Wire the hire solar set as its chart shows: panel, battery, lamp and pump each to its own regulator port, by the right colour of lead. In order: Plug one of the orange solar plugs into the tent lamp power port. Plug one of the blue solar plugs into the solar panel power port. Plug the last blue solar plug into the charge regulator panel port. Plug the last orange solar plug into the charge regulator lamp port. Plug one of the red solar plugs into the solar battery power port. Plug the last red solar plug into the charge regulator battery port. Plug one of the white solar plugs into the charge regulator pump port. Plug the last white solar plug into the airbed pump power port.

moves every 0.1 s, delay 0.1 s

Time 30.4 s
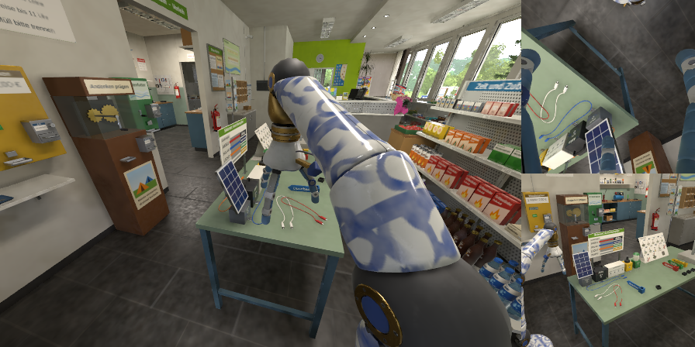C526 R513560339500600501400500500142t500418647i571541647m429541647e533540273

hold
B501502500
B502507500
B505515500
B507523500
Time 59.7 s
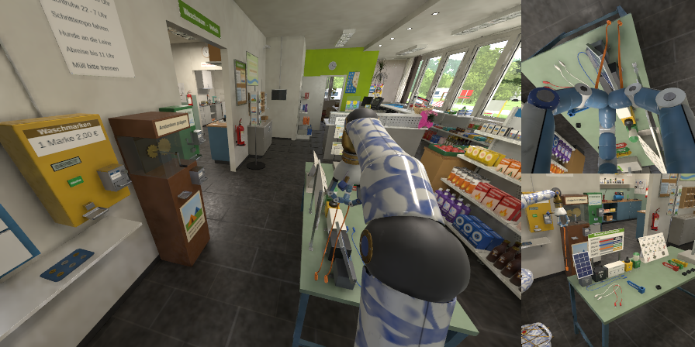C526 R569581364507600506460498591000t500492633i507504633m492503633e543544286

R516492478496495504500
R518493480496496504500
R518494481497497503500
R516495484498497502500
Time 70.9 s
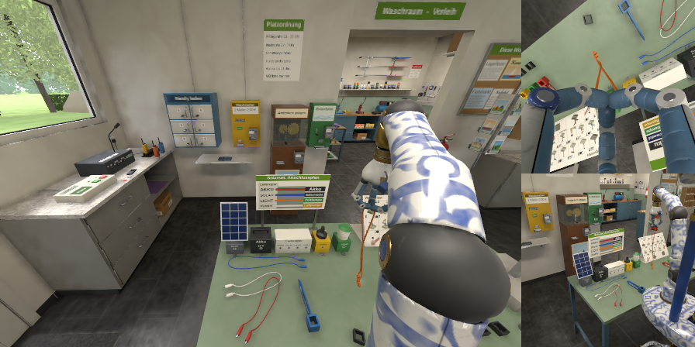C526 R579577350500600500452500588000t500492633i506505633m492503633e545542281

B505490504
hold
hold
hold
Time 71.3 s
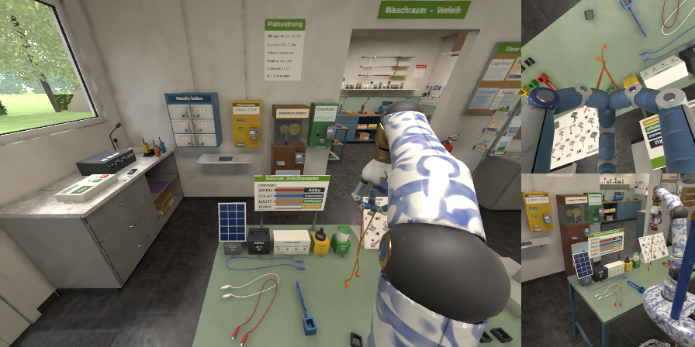C526 R579577350500600500452500588000t500492633i506505633m492503633e546542282

hold
hold
hold
hold
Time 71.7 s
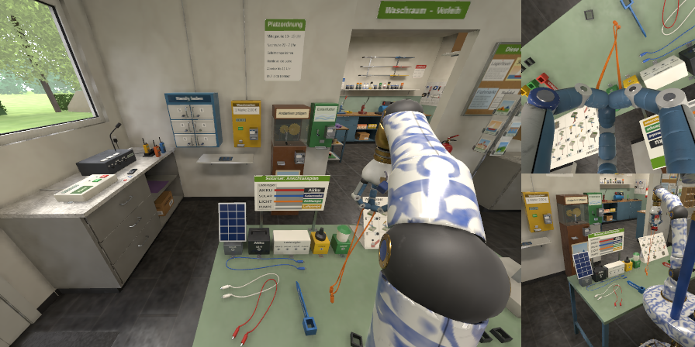C526 R579577350500600500452500588000t500492633i506505633m492503633e546542282

hold
hold
hold
hold
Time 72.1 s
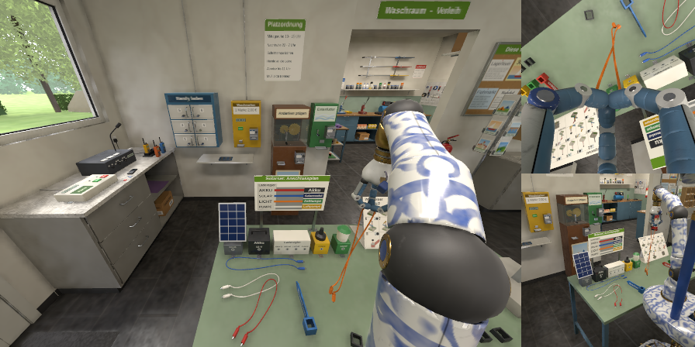C526 R579577350500600500452500588000t500492633i506505633m492503633e546542282

hold
hold
hold
hold
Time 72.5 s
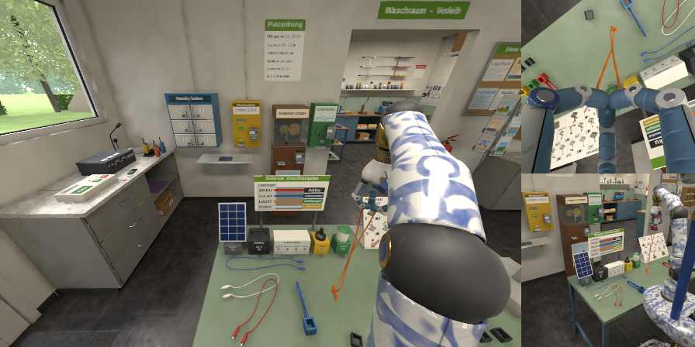C526 R579577350500600500452500588000t500492633i506505633m492503633e546542282

hold
hold
hold
hold
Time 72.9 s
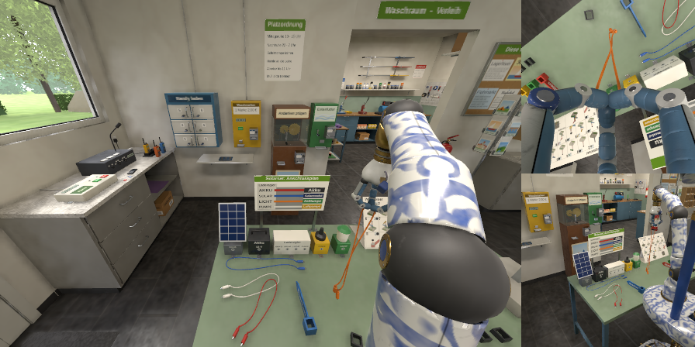C526 R579577350500600500452500588000t500492633i506505633m492503633e546542282

hold
hold
hold
hold
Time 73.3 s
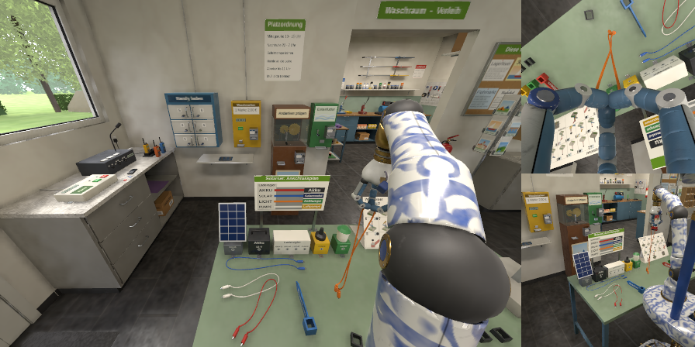C526 R579577350500600500452500588000t500492633i506505633m492503633e546542282

hold
hold
hold
hold
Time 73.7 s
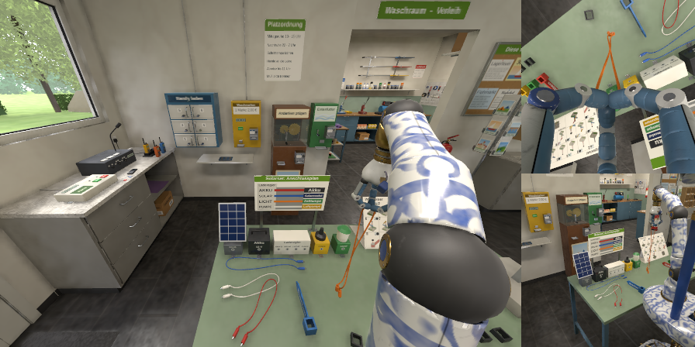C526 R579577350500600500452500588000t500492633i506505633m492503633e546542282

hold
hold
hold
hold
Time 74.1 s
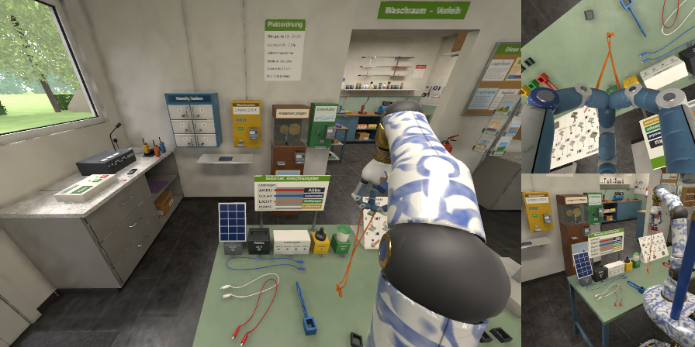C526 R579577350500600500452500588000t500492633i506505633m492503633e546542282

hold
hold
hold
hold
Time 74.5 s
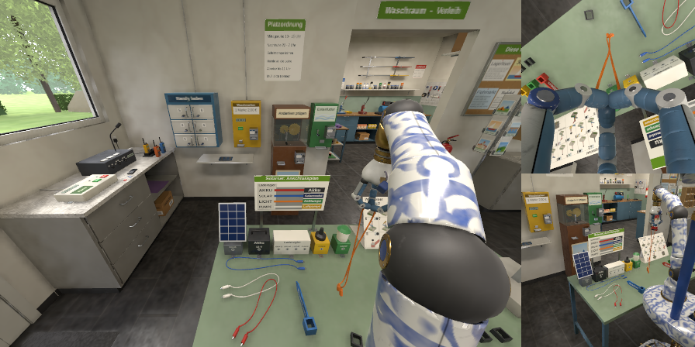C526 R579577350500600500452500588000t500492633i506505633m492503633e546542282

hold
hold
hold
hold
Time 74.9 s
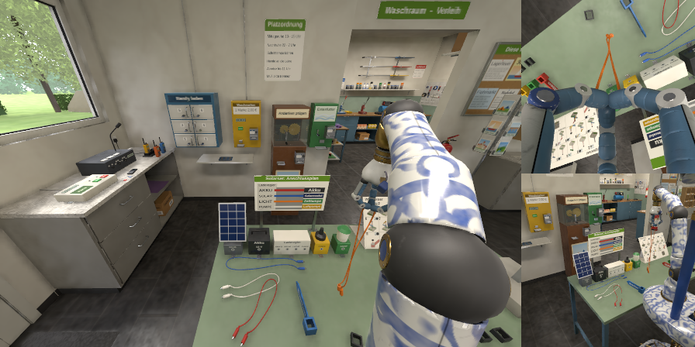C526 R579577350500600500452500588000t500492633i506505633m492503633e546542282

hold
hold
R500505510501495499500
R500511521503490498500
R500517530504487498500
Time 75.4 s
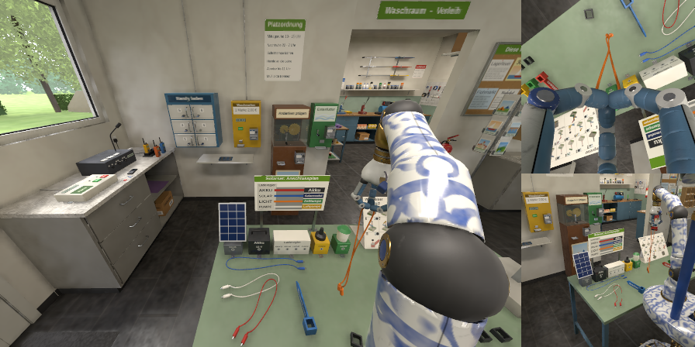C526 R579577352501600500449500586000t500492633i506505633m492503633e546543283

R500520533504486498500
R500522535504484497500
R500523536505483497500
R500523537506483497500
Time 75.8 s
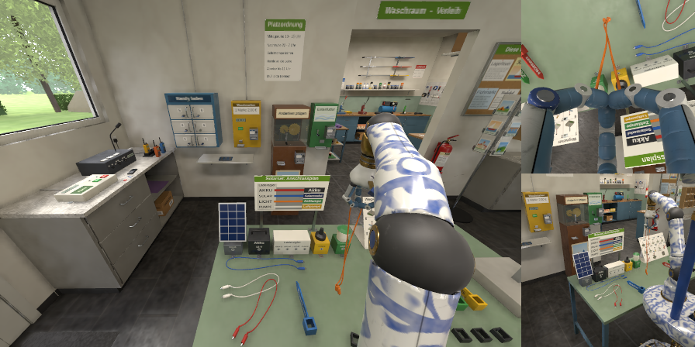C526 R579586366504600506432498573000t500492633i506505633m492503633e548546290

R500523537506484497500
R500523537505484497500
R500521536505484497500
R500520534505485498500
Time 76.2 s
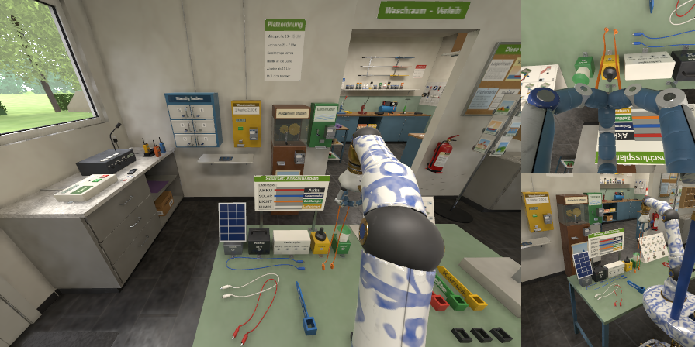C526 R580596382506599513416497554000t500492633i506505633m492503633e550550299

R501518529505487498500
R503515518504492498500
R507512506502497499500
R513509498
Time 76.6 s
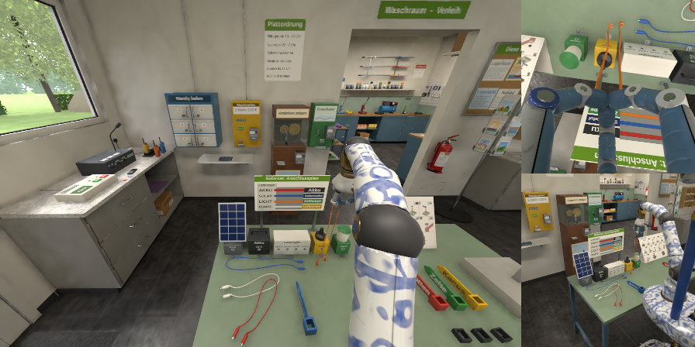C526 R580604394506598519408498538000t500492633i506505633m492503633e552555305

R518508494
R520507492
R520505491
R520506491
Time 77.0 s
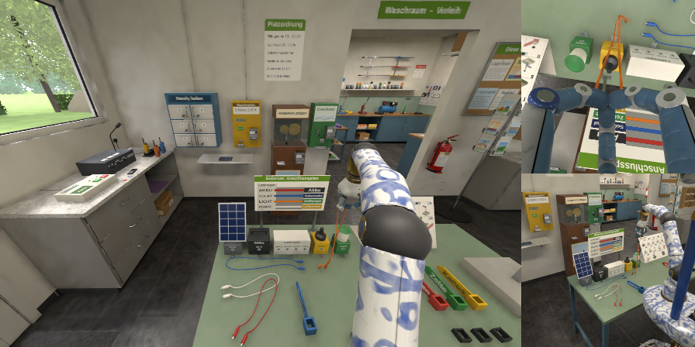C526 R587608392506598520407498538000t500492633i506505633m492503633e555555304

R520505491
R520505491
R520505491
R519505492
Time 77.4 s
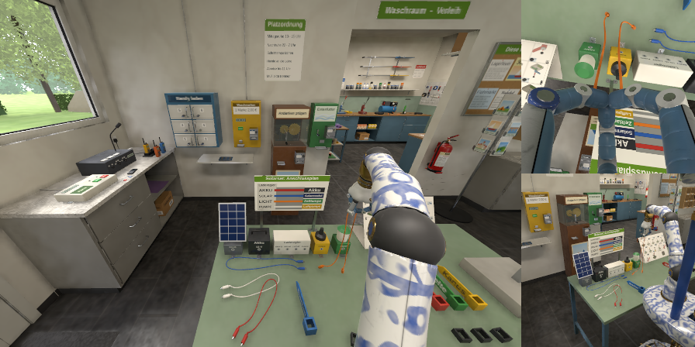C526 R596611388506598520407498538000t500492633i506505633m492503633e558554302

R517504493
R510502496
R504501498
hold
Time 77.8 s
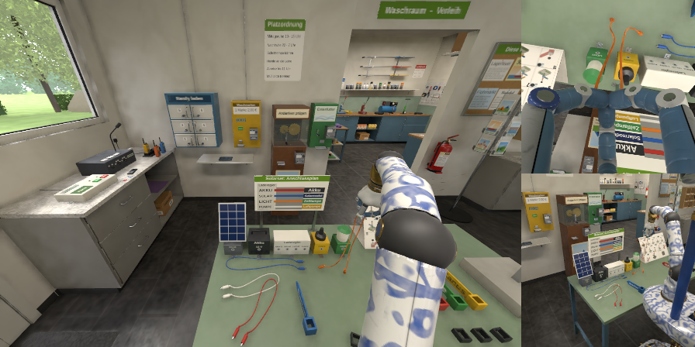C526 R603612385506598520407498538000t500492633i506505633m492503633e560554302

hold
hold
R499503493
R498507484499500501500
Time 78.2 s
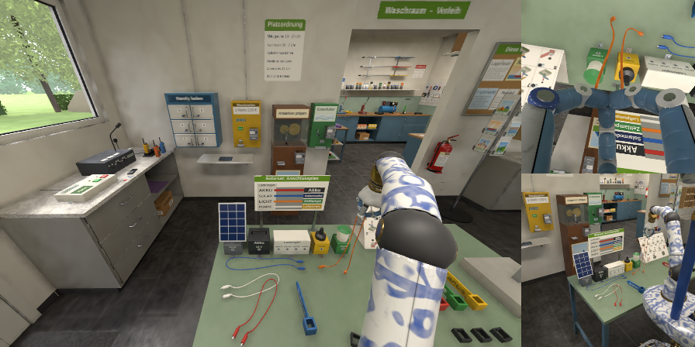C526 R603612385506598520407498538000t500492633i506505633m492503633e561554301

R497510474
R498515468498501501500
R498517464
R498519463497500501500
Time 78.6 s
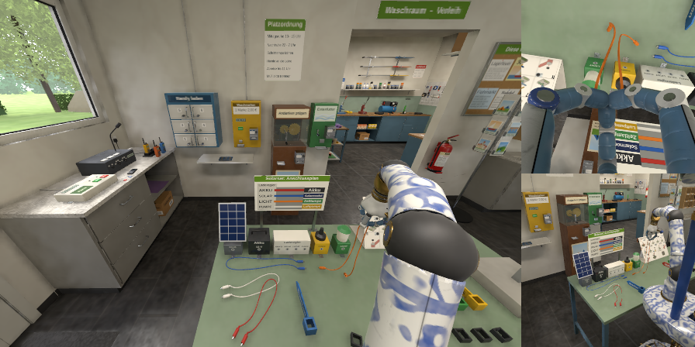C526 R602617375505598519408497538000t500492633i506505633m492503633e558549294

R499521463497500501500
R501524465497501501500
R503525467497501501500
R505527469
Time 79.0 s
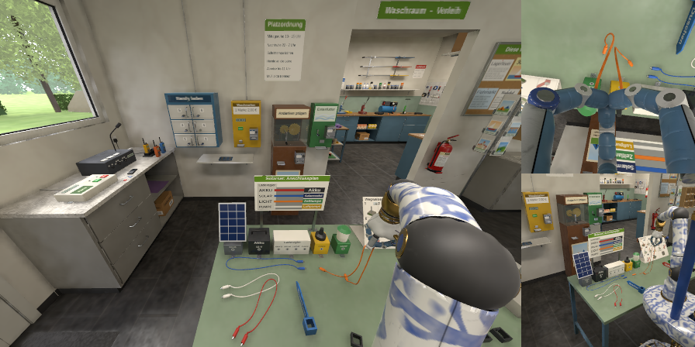C526 R602627359504599516408497539000t500492633i506505633m492503633e555545285

R506529470497500500500
R506530471497501500500
R507530472497501501500
R507531472
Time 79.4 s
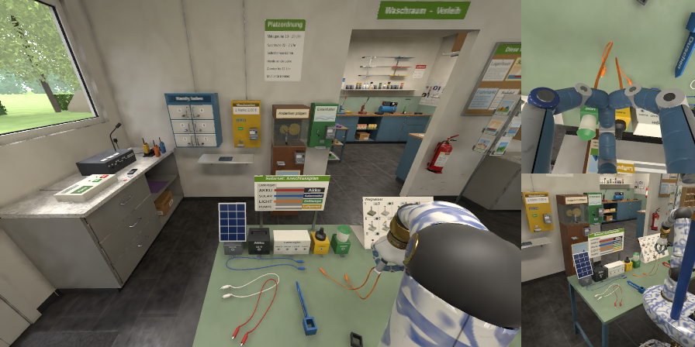C526 R604640346503599512408498540000t500492633i506505633m492503633e555544281

R508532474498500500500
R508532475497501500500
R508534477
R509535479498501501500
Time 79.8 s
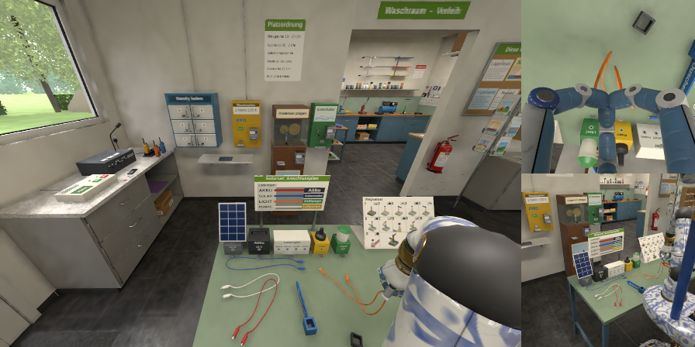C526 R607654334502600509409498541000t500492633i506505633m492503633e559545282

R509537483498501501500
R510538487498500500500
R511539489498500500500
R511539492498501500500
